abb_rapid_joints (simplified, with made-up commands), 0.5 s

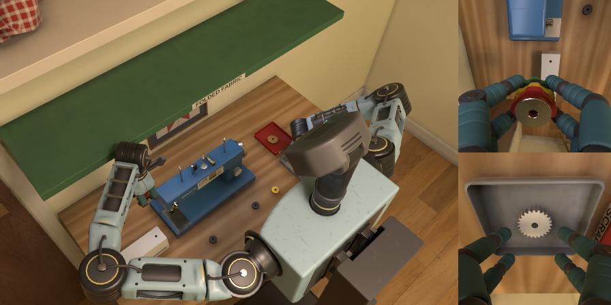R joints 69 70 -109 111 55 -70 54, 363 -374 41, 0 -28 -96, 100 0 0, 53, tips 19 -34 131, 19 34 131, -19 34 131, -19 -34 131. L joints 107 58 -104 107 -85 85 -131, 479 245 296, 9 0 -100, -100 0 -9, 23, tips 19 20 130, 19 -19 130, -19 -17 130, -19 17 130. Torso joints 769. Base. Camera -141 444 1349, 44 -38 -81, -65 -76 0
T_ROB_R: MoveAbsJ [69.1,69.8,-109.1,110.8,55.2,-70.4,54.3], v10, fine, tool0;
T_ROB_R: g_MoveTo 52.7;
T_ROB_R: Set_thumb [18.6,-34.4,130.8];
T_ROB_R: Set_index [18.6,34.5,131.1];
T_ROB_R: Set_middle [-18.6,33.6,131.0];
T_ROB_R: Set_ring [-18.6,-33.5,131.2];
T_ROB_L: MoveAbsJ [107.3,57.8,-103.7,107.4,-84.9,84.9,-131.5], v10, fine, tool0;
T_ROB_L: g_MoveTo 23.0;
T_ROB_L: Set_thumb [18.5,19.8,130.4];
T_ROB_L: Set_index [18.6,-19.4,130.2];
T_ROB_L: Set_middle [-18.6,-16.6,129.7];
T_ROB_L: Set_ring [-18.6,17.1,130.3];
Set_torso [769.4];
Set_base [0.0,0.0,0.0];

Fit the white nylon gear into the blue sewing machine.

T_ROB_R: MoveAbsJ [67.6,68.4,-109.5,108.8,54.4,-68.8,54.8], v30, fine, tool0;
T_ROB_R: g_MoveTo 52.5;
T_ROB_R: Set_thumb [18.6,-34.2,130.8];
T_ROB_R: Set_index [18.6,34.4,131.1];
T_ROB_R: Set_middle [-18.6,34.0,131.0];
T_ROB_R: Set_ring [-18.6,-33.5,131.3];
T_ROB_L: g_MoveTo 7.8;
T_ROB_L: Set_thumb [18.1,10.7,127.4];
T_ROB_L: Set_index [19.6,-5.8,125.2];
T_ROB_L: Set_middle [-17.6,-7.2,125.9];
T_ROB_L: Set_ring [-17.6,7.5,127.2];
Set_base [0.0,0.1,0.0];
